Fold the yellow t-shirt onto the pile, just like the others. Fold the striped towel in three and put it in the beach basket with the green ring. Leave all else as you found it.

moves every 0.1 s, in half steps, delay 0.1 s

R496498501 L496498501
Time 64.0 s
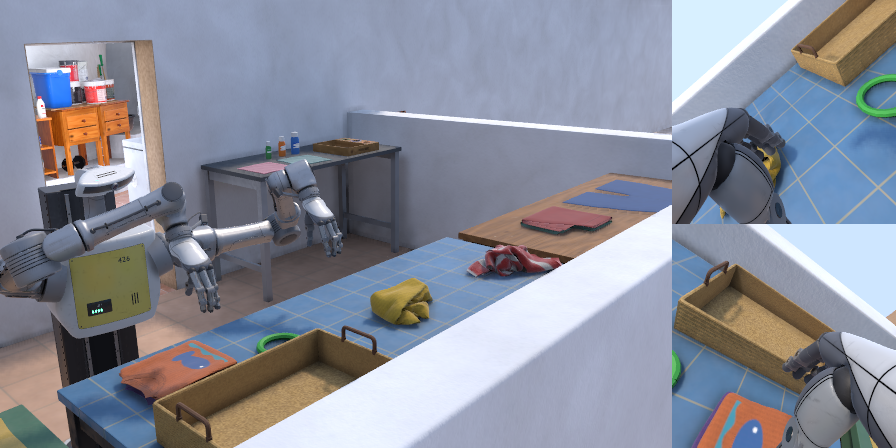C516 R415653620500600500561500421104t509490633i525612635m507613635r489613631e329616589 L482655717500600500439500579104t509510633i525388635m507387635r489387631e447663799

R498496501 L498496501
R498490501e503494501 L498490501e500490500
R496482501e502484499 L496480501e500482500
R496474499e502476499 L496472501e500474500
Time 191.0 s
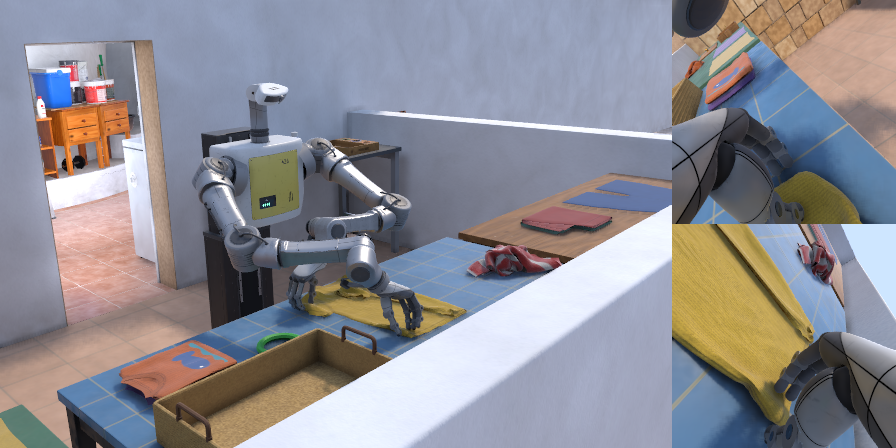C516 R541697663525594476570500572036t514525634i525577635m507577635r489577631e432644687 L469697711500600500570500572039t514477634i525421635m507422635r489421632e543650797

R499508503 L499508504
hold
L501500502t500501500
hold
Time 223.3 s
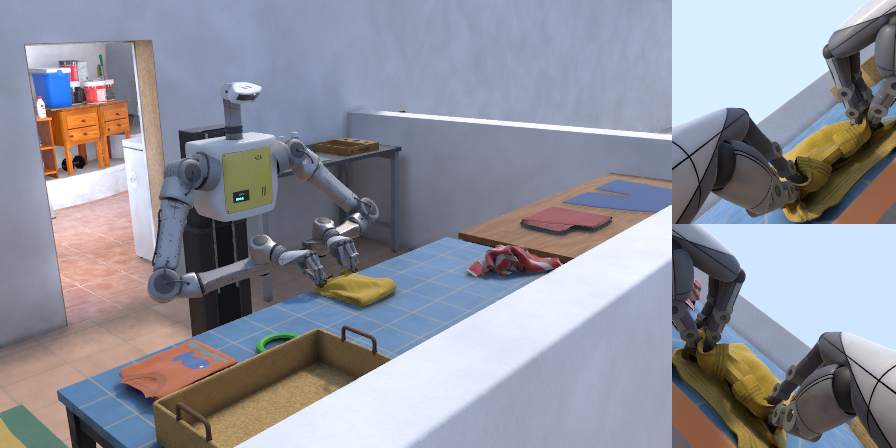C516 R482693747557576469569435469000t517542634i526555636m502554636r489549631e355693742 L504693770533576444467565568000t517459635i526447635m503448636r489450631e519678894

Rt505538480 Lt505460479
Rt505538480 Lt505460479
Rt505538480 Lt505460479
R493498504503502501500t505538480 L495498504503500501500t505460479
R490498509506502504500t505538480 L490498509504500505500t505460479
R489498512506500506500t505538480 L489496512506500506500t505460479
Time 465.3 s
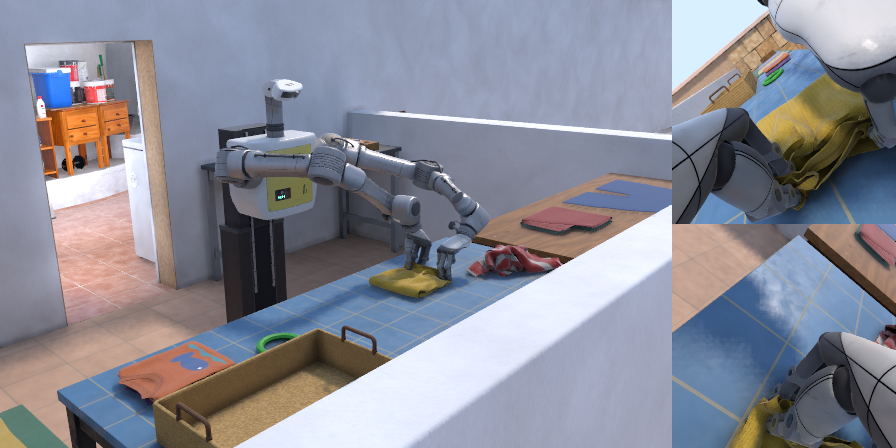C516 R559698789482597481567526569004t516535635i525554636m507555637r489551632e488598739 L583698764482597481567526570002t516462635i526446636m506442636r489448632e580634867

Rt506542479i495480489m499485492 Lt505459480m500514493
Rt505541480 Lt505460480
Rt505540480 Lt505460480
R496498501t505540480 L496502501t505460480e501494491
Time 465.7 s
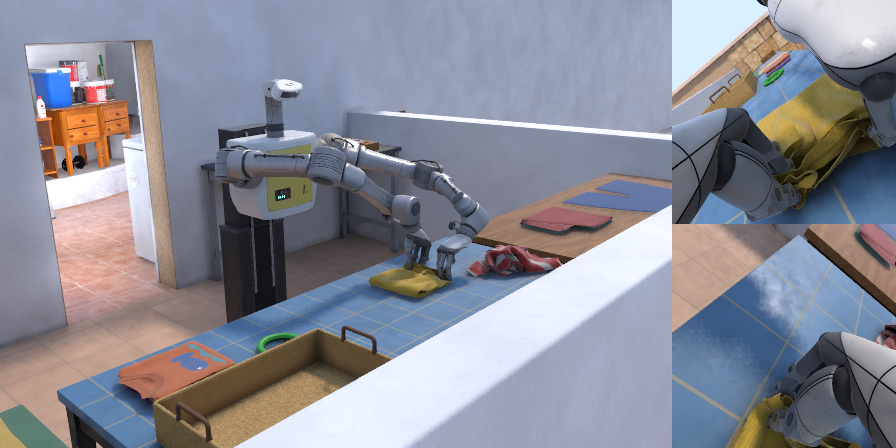C516 R559698788482597481567526569001t516538635i526555635m503555637r489551632e488598739 L583698764482597481567526569002t517461635i526445636m509442636r489448632e580634867

R496484499503500497500t505540480i494480490 L496488499503500497500t505460480e504484492
R495468497506500494500t505539480 L495472497506500494500t505460480
R493458498506500494500t505539481 L492460496506500494500t505460480
R491456499506500494500t505538481 L493456498506500494500t505460480
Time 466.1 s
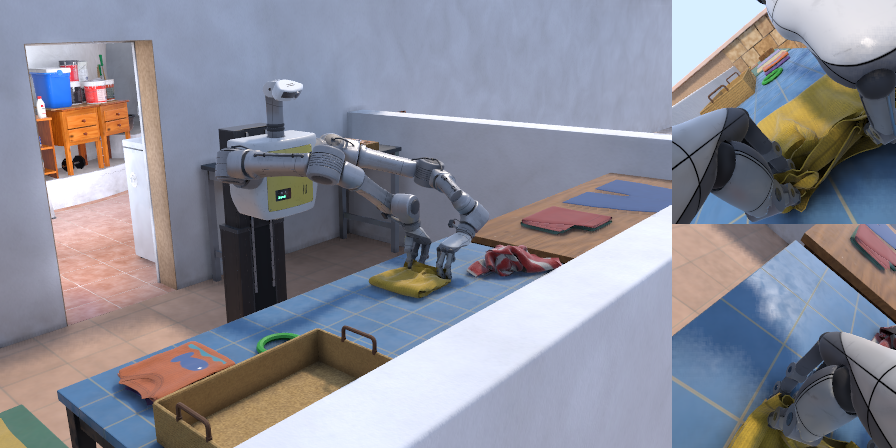C516 R559696788483597483567524570000t517539634i525555635m502554636r489550631e487596737 L583696764483597483567524570002t517461635i525445636m510442636r489448632e581631867

R493458498507500496500t505538481e487480485 L495456497506500494500t505460480i493524488
R495460497507500496500t505538481i495478489e484482484 L495458497506502494500t505460480
R495460497505502496500t505538481 L494460496504502494500t505460480
R495462497504500494500t505538481 L495464497504500494500t505460480
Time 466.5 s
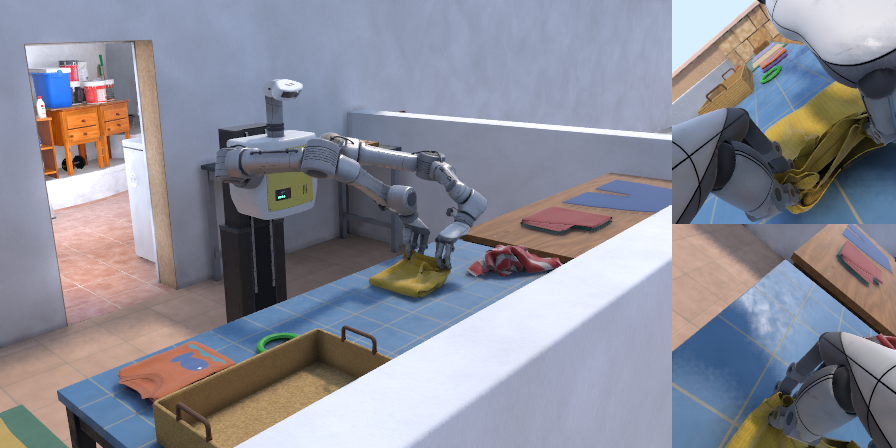C516 R559686788488599488568517571000t517540634i525556636m502554636r489549631e483590733 L582687764488599488569517571001t517461635i526445636m510442636r489448632e583624867

R496476499503500497500t505538481 L496476499t505460480
R494492500t505538481 L496492501502500499500t505460480
Rt505538481 Lt505460480
Rt505538481 Lt505460480
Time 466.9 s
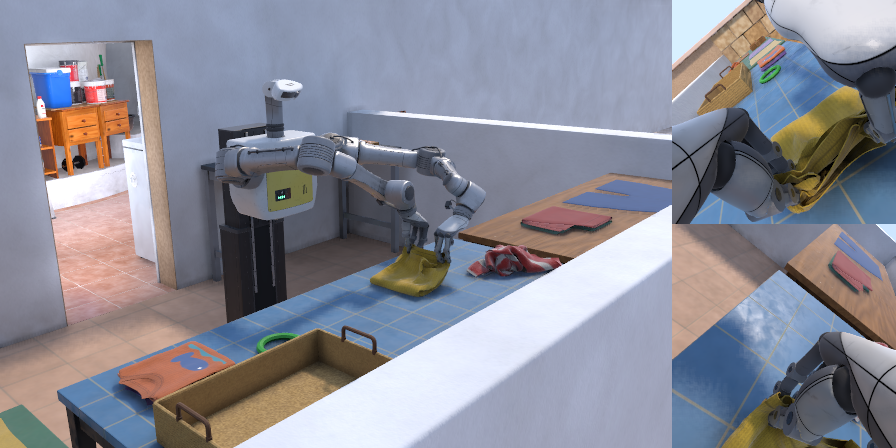C516 R558682788490599490569514571000t517540634i525556636m502554636r489549631e481588731 L582682763491599490569514571001t517461635i526446636m510442636r489448632e583621867

Rt505538481 Lt505460480
Rt505538481 Lt505460480
Rt505538481 L496496499t505460480
Rt505538481 L496496499t505460480
Rt505538481 Lt505460480
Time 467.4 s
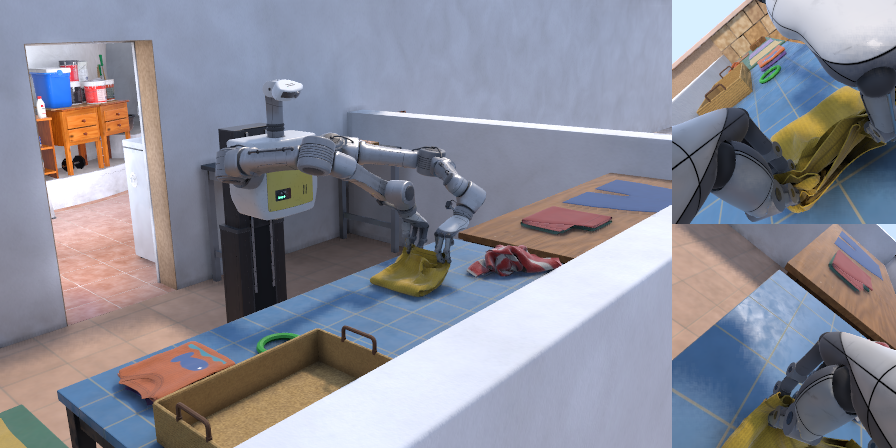C516 R558682788490599490569514571000t517540634i525556636m502554636r489549631e481588731 L582682763490599490569514571001t517461635i526446636m510442636r489448632e583621866

Rt505538481 L496498501t505460480
Rt505538481 Lt505460480
Rt505538481 Lt505460480
Rt505538481 Lt505460480
Rt505538481 Lt505460480
Rt505538481 Lt505460480
R496496499t505538481 L496496499t505460480
R490482495501500497500t505538481 L492480496501500497500t505460480
R485464492503500497500t505538481 L487462492503500497500t505460480
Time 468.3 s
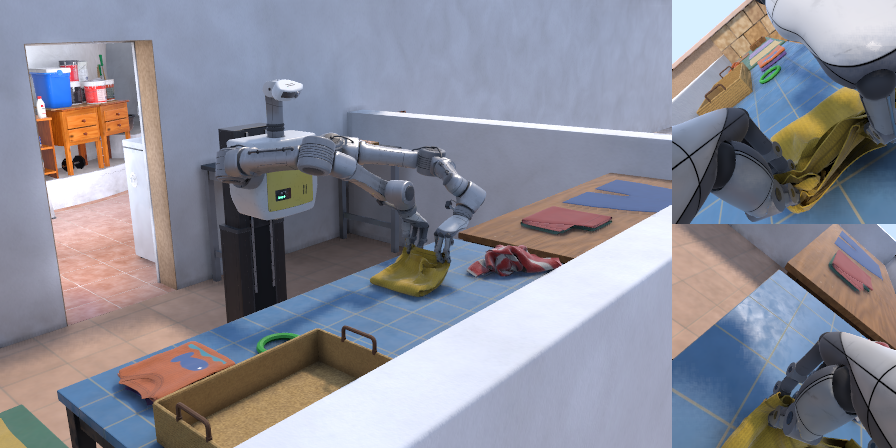C516 R558682788490599490569514571000t517540634i525556636m502554636r489549631e481588731 L581682763490599490569514571001t517461635i526446636m510442636r489448632e583621867

R480454490503500497500t505538481 L482452489503500497500t505460480e502466487
R480452490503500497500t505538481 L480452490503500497500t505460480e501468485
R482452491503500497500t505538481 L482450489503500495500t505460480
R484454490503500497500t505538481 L482452489503502497500t505460480
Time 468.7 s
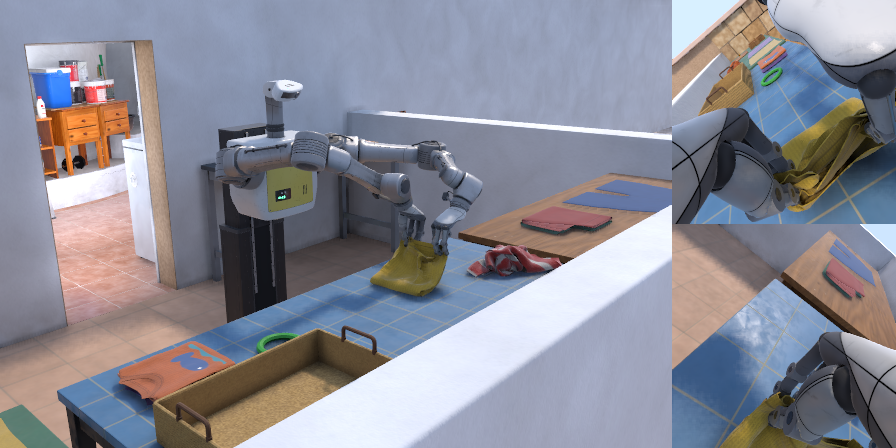C516 R555673785493599492569511571000t517540634i525556636m502554636r489549631e476583727 L579674761493599492569511571001t517461635i526446636m510442636r489448632e584614865

R482456489503500497500t505537481e475482483 L484454490503500497500t505460480
R482454489503500497500t505537481e474476485 L482452489503500497500t505460480
R477454487503500497500t505537481 L477454488503500497500t505460480
R474456483503500497500t505537481 L474456485503500497500t505459480
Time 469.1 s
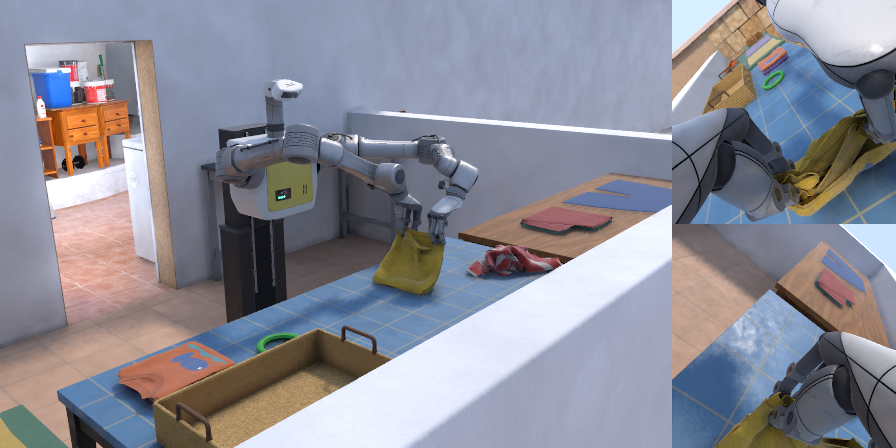C516 R552664783495600495570507572000t517540634i525556636m502554636r489549631e470577723 L576664759495600495570507571001t517462635i526446636m510442636r489448632e583609863

R471458482503500497500t505537481 L473456481503500497500t505459480
R471458482503500497500t505537481 L473458481505500496500t505459480
R471458482504500499500t505537481 L471458482t505459480
R471458482504500499500t505537481 L471458482503500497500t505459480e493470473
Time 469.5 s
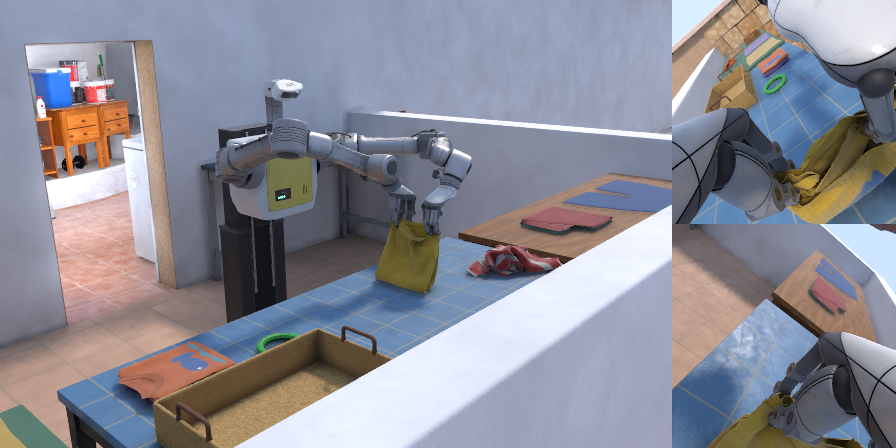C516 R547655780498600497570503572000t517541634i525556636m502554636r489549631e461573718 L571655756497600498570504572001t517461635i526446636m510442636r489448632e583603860

R472458484503500497500t505537481 L474458483503500495500t505459480
R472458484503500497500t505537481e465486484 L472456484503500495500t505459480
R472454484t505537481 L472452486t505459480m496515493
R470450486t505537481 L473448488t505459480
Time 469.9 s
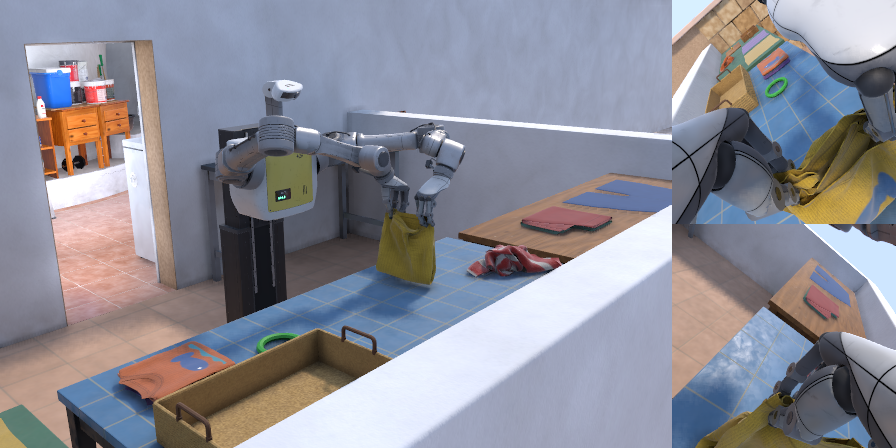C516 R542646776500600500570500572000t517541634i525556636m502554636r489549631e453569714 L565646752500600500570500572001t517461635i526446636m510442636r489448632e582597855

R471448488t505537481 L474446492t505459480
R474448490t505537481 L476448491t506459479
R484466495t505537481 L484466495t506459479
R493486498t505537481 Lt506459479
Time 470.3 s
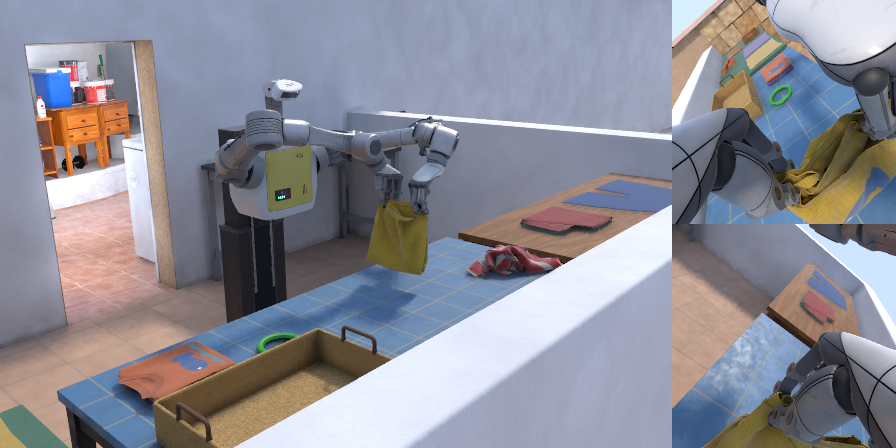C516 R536635773501600500570499572000t517541634i525556636m502554636r489549631e445565712 L561635750501600500570500572001t517461635i526446636m509442637r489448632e580591853

Rt505537481 L498498501t506459479
Rt505537481 Lt506459479
Rt505537481 Lt506459479
Rt505537481 Lt506459479
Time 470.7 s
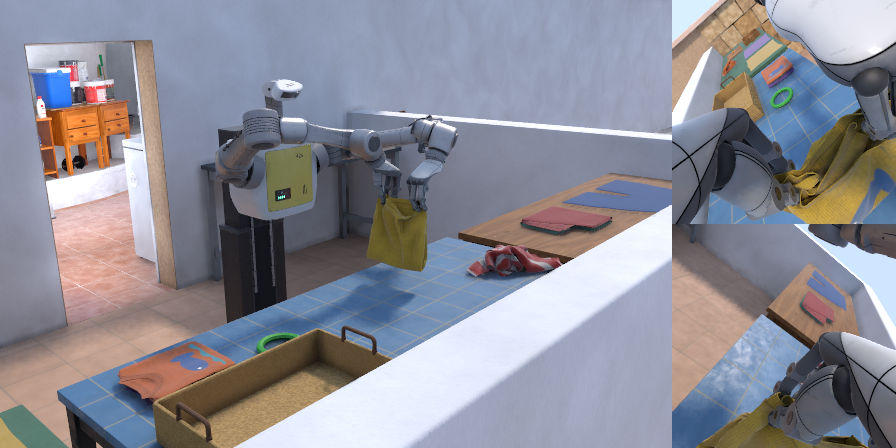C516 R536634773500600500570500572000t517541634i525556636m502554636r489549631e444565711 L560634749500600500570500572001t517461635i526446636m509442637r489448632e580591852

Rt505537481 Lt506459479
Rt505537481 L499498503t506459479
Rt505537481 Lt506459479
Rt505537481 Lt506459479
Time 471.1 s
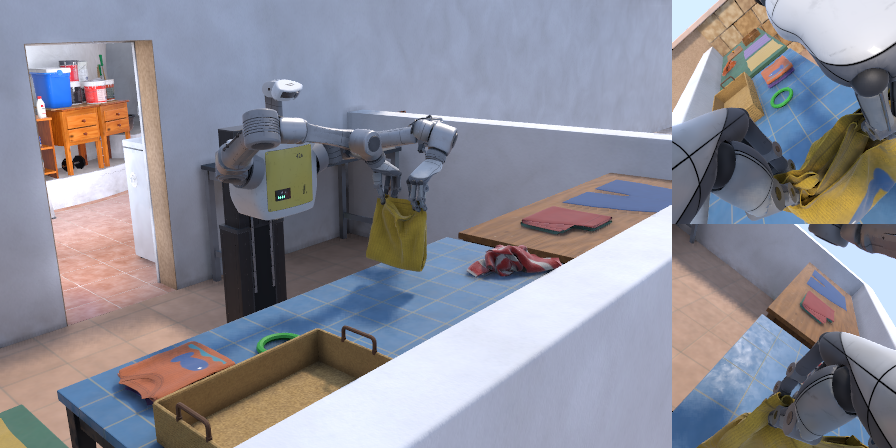C516 R535634773500600500570500572000t517541634i525556636m502554636r489549631e444565711 L560634749500600500570500572001t517461635i526446636m509442637r489448632e580591852

Rt505537481 Lt506459479
Rt505537481 Lt506459479
Rt505537481 Lt506459479
Rt505537481 Lt506459479
